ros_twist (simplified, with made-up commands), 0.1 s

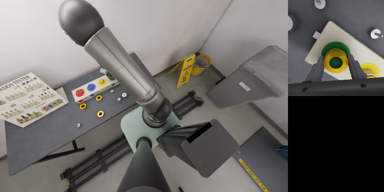R 505 107 84, 0 0 -100, -63 77 0, 46. Base. Camera -19 120 754, 31 -20 -93, -53 -85 0

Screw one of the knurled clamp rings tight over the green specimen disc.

twist: {linear: {x: -0.008, y: 0.005, z: 0.000}, angular: {x: 0.01, y: 0.00, z: -1.26}}
gripper: {position: 0.035}
cmd_vel: {linear: {x: 0.000, y: 0.000}, angular: {z: 0.00}}
